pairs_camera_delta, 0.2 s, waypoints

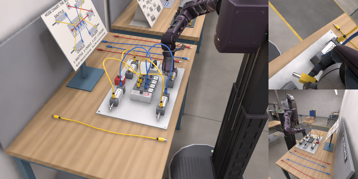R 200 -74 1462, 9 65 75, -9 76 -64, 2, tips 12 28 104, 14 48 105, 5 38 53, -8 35 48, -18 34 43. Base. Camera 1839, -1 -77 -64

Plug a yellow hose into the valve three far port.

position x=-1 y=-40 z=+13 rotation rx=+0.1 ry=+0.1 rz=-0.1 grip=-1 thumb thumb_x=+5 thumb_y=+30 thumb_z=-15 index index_x=+6 index_y=-28 index_z=-17 middle middle_x=+0 middle_y=-1 middle_z=+1 ring ring_x=+0 ring_y=+0 ring_z=+0 little little_x=+1 little_y=-1 little_z=+1 | base forward=+1 left=+0 turn_left=+0.0
